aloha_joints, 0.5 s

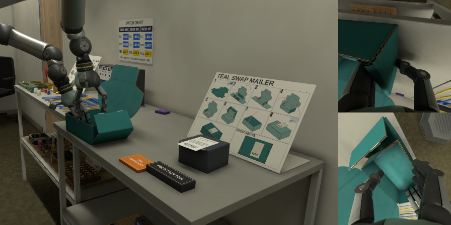R joints 116 9 -122 101 -61 11 29, 535 -43 122, 16 -6 -99, -86 49 -17, 67, tips 0 -35 150, 23 50 151, 0 49 151, -23 52 151. L joints 85 44 -104 109 -52 -20 58, 560 130 24, 34 -24 -91, 5 97 -24, 3, tips 0 8 141, 23 -12 144, 0 -12 145, -23 -12 145. Torso joints 751. Base. Camera 82 -1060 367, 61 76 -22, 78 -62 4
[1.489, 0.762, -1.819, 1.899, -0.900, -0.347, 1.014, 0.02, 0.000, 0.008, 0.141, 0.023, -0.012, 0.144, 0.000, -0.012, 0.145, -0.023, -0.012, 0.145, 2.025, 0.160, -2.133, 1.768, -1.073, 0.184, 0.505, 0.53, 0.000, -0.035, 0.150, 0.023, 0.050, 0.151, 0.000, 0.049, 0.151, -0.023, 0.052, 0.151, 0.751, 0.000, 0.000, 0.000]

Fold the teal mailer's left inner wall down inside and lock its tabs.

[1.488, 0.764, -1.816, 1.898, -0.901, -0.346, 1.012, 0.00, 0.000, -0.011, 0.130, 0.023, 0.003, 0.140, 0.000, -0.001, 0.140, -0.023, -0.001, 0.140, 2.035, 0.160, -2.121, 1.756, -1.085, 0.204, 0.519, 0.73, 0.000, -0.051, 0.145, 0.023, 0.054, 0.146, 0.000, 0.055, 0.146, -0.023, 0.055, 0.146, 0.751, 0.000, 0.000, 0.000]
